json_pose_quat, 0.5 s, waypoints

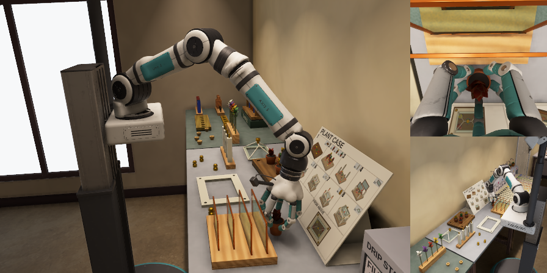R 476 -407 882, -23 2 -97, 84 50 -19, 41, tips 0 -27 146, 26 -8 146, 17 23 146, -17 25 146, -27 -9 146. Base. Camera 158 -1187 1430, 14 94 -31, 99 -16 -5
{"arm": {"position": [0.476, -0.407, 0.882], "rotation": [0.108, -0.497, -0.860, 0.049], "gripper": 0.041, "thumb": [0.000, -0.027, 0.146], "index": [0.026, -0.008, 0.146], "middle": [0.017, 0.023, 0.146], "ring": [-0.017, 0.025, 0.146], "little": [-0.027, -0.009, 0.146]}, "base": [0.000, 0.000, 0.000]}

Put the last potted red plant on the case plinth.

{"arm": {"position": [0.474, -0.356, 0.972], "rotation": [0.106, -0.548, -0.829, 0.040], "gripper": 0.027, "thumb": [0.000, -0.012, 0.138], "index": [0.004, -0.002, 0.134], "middle": [0.003, 0.005, 0.135], "ring": [-0.004, 0.006, 0.135], "little": [-0.006, -0.002, 0.135]}}
